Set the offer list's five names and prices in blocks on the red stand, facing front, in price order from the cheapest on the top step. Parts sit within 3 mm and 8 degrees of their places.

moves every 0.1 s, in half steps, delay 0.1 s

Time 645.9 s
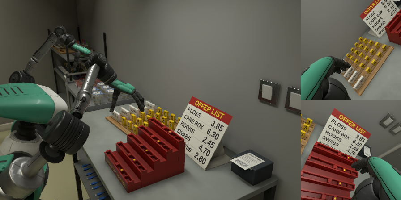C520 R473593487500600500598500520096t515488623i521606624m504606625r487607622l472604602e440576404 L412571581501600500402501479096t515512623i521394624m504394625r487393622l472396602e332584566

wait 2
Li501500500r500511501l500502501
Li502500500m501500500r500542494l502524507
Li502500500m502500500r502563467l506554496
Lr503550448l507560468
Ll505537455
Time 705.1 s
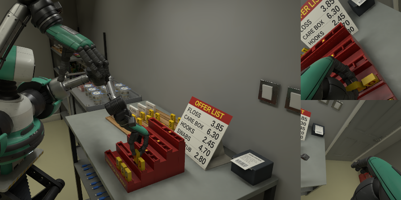C520 R454540407499600500599501487096t515488623i521606624m504606625r487607622l472604602e393556372 L484633470487599492414485451010t514469624i524445625m506443625r490457556l478458551e438569540

L498514501e499498498
L498510501
L500504500
hold
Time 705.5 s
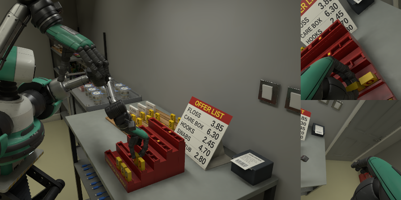C520 R454540407499600500599501487096t515488623i521606624m504606625r487607622l472604602e393557372 L484636470487599492414485451010t514469624i524445625m506443625r490457556l478458551e438569540

L500500500
hold
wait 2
Lt501493498i499505498m500502499
L498502501t500501500i500501500m500501500
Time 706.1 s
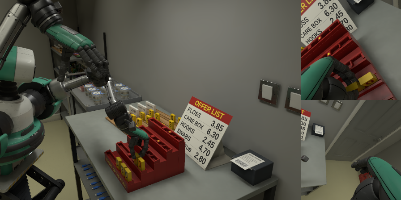C520 R454539407499600500599501487096t515488623i521606624m504606625r487607622l472604602e393557372 L484636470487599492414485451010t514469624i524445625m506443625r490457556l478458551e438569539

Li500499500m500499500
Lt500501500i500498500m500498500
L500498500t500501500i500497500m500497500
L500496500t500502500i500497500m500497500
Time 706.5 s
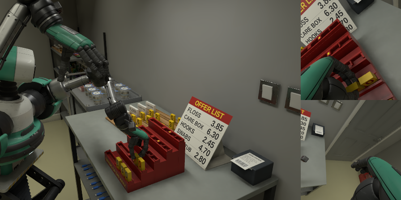C520 R454539407499600500599501487096t515488623i521606624m504606625r487607622l472604602e393557372 L484636470487599492414485451014t514471624i524443626m506441625r490457556l478458551e438570540

L500484500t500507500i500489500m500490500r500502503l501501503
L500472500i500488500m500490500r500503504l500501503
L499462503t501504500r500502506l501502506
L499460507t501500500r500500504l500501503
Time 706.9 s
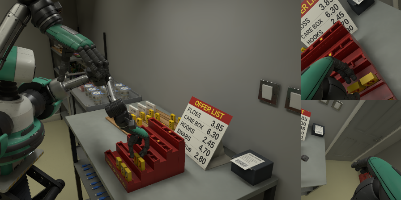C520 R454539407499600500599501487096t515488623i521606624m504606625r487607622l472604602e393557372 L484632470487599492414485451031t514477624i524432626m506431625r490460559l478460553e438568540

L498466525r500500503
L496476548r500500502l500500502
L495480573r500500502e480486567
L492484592502500499500r500500502e472486582
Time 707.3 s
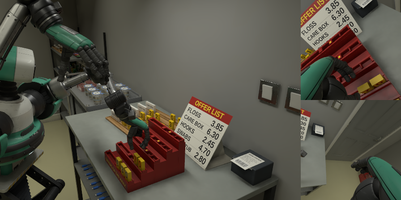C520 R454540407499600500599501487096t515488623i521606624m504606625r487607622l472604602e393557372 L483626477487599492414485451032t515477624i524429626m506430625r490460564l478461557e435565549

L489482604r500500502l501500502
L489484609501498497500
L492484610503498496500
L494486609503498496500e451508583
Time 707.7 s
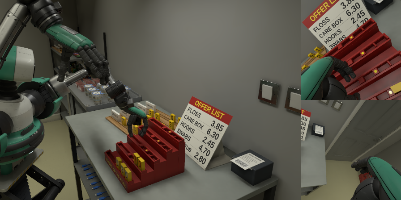C520 R454539407499600500599500487096t515488623i521606624m504606625r487607622l472604602e393556372 L481622498489599492414487450032t515477624i524429626m506430625r490460566l479461559e427566569

L494490609504498498500
L494494609504498498500
L497502612505498496500
L503506609505498496500
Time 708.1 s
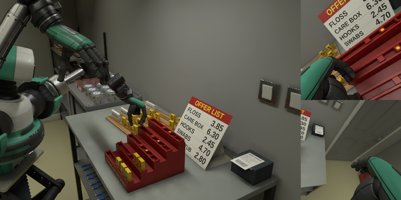C520 R454539407499600500599501487096t515488623i521606624m504606625r487607622l472604602e393556372 L480621521492599494415490449032t515477624i524429626m506430625r490460566l479461559e415571585

L507512609503496496500e442534556
L511516608503496496500
L514520606503498496500
L518526604505498496500
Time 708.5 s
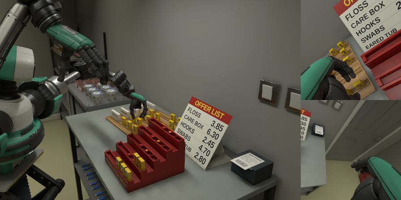C520 R454539407499600500599500487096t515488623i521606624m504606625r487607622l472604602e393556372 L482624544495600495416493447032t515477624i524429626m506430625r490460566l479461559e403579596

L522530604505498496500
L523532602503498496500
L523532602502498495500
L525532601502498495500
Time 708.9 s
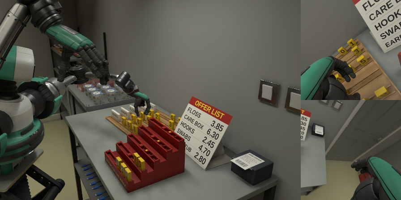C520 R454539407499600500599501487096t515488623i521606624m504606625r487607622l472604602e393556372 L487630566498600497416496446032t515477624i524429626m506430625r490460566l479461559e395587601

L523532602503498496500
L523530600505498496500
L522526589
L520524575
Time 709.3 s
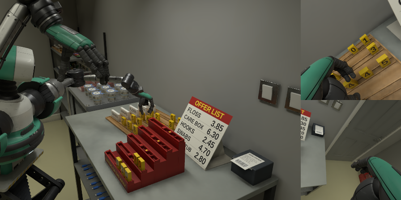C520 R454539407500600500599500487096t515488623i521606624m504606625r487607622l472604602e393556372 L493637587500600499417500445032t515477624i524429626m506430625r490460566l479461559e391591603

L513520551
L507518530
L504510514
hold
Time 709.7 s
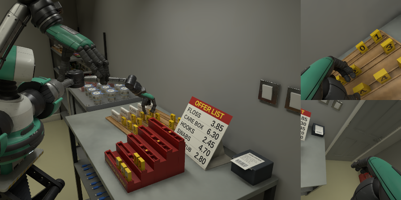C520 R454539407499600500599500487096t515488623i521606624m504606625r487607622l472604602e393556372 L495641597501600499417500445032t515477624i524429626m506430625r490460566l479461559e391591603

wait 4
L499500498
hold
L499500498
hold
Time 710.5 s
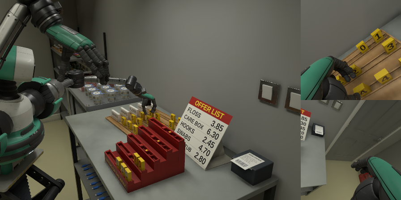C520 R454539407499600500599501487096t515488623i521606624m504606625r487607622l472604602e393556372 L495641597501600500417501445032t515477624i524429626m506430625r490460566l479461559e391591603

hold
L500512500t500497500i500504500m500503500
L500526500t500495500i500506500m500505500
L500536500t500495500i500506500m500505500
L500536500t500495500i500506500m500505500
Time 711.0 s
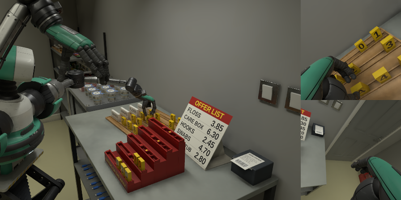C520 R454539407499600500599500487096t515488623i521606624m504606625r487607622l472604602e393556372 L496646597501600500417501445023t515472624i524435626m506434625r490460566l479461559e391592603

L500526500t500496500i500506500m500505500
L499514498t500496500i500506500m500505500
Lt500496500i500507500m500505500
Lt500495500i500507500m500505500
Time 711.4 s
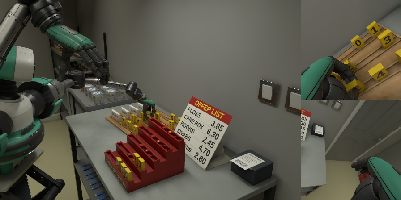C520 R454539407499600500599500487096t515488623i521606624m504606625r487607622l472604602e393556372 L496650597501600500417501445012t515468625i524441626m506440626r490460566l479461559e392592603

Lt500500499i500501499m500506500
Lt500495498i499504498m500502499
Lt501489497i498506498m500503498r500500498l500500499
Lt501483495i498508498m500504497r500500497l500500497
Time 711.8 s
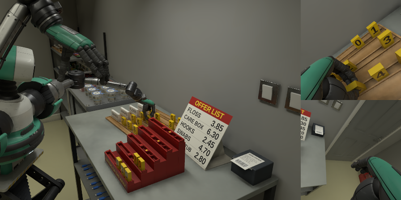C520 R454539407499600500599501487096t515488623i521606624m504606625r487607622l472604602e393556372 L496650597501600499417501445011t515468624i524443626m506442626r490460566l479461559e392592603

L500498500t501483495i498509497m500506497l501500497
L500486500r500500497
L499474498r500500497l501499498
L496462486l500500498
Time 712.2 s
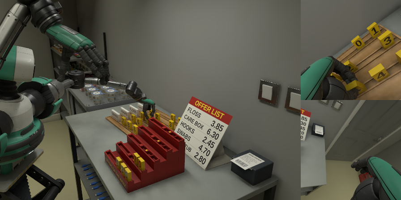C520 R454539407499600500599501487096t515488623i521606624m504606625r487607622l472604602e393556372 L496647597501600500417501444009t514467624i524444626m507442625r490460562l479460556e391592603

L491454471t503485496r500500497l500500498
L487446449l500500498
L485442430
L484444415t502485495r500499497l500499498
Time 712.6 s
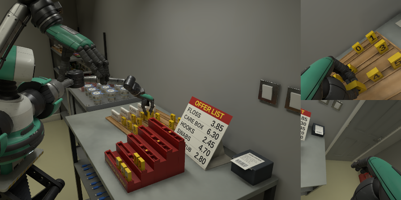C520 R454539407499600500599501487096t515488623i521606624m504606625r487607622l472604602e393556372 L493637587501600500417501445009t515467625i524444626m507442625r490460559l479460553e391591603

L483448408500502500500
L484450406
L485452403498502501500e532472483
L485454403r500498499l500499499e536462479
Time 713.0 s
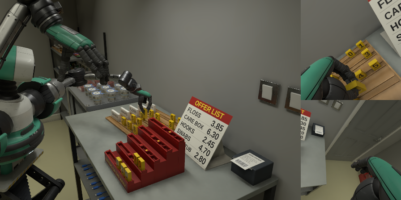C520 R454539407499600500599501487096t515488623i521606624m504606625r487607622l472604602e392556372 L490626567502600500416501445009t515467624i524444626m507442625r490459557l478459552e396587601

L485458401499504503500
L482460400
L482462400500504500500
L481468398
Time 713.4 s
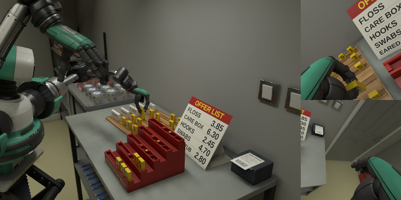C520 R454539407499600500599501487096t515488623i521606624m504606625r487607622l472604602e393556372 L486618547501600500415501447009t515467624i524444626m507442625r490457556l478458551e405579595

L482474396500502500500e548458457
L483482393501504502500
L483490393
L483504393498504501500
